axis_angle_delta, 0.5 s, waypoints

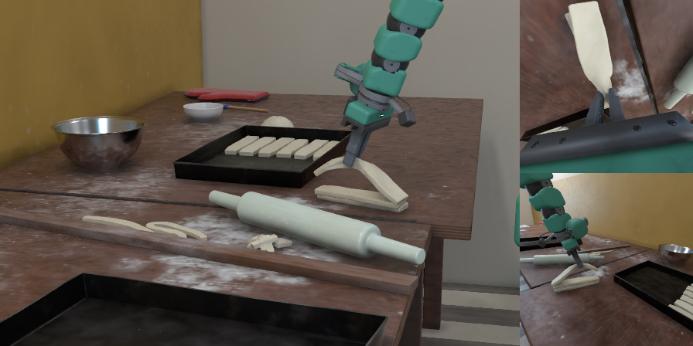R 429 291 92, 34 15 -93, -41 91 0, 10. Camera -888 1278 474, 83 -49 -24, -51 -86 -1

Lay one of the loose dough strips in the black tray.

position: -3.0 -2.0 10.0; rotation: 0.19 -0.17 0.97 2.4; gripper: 0.9
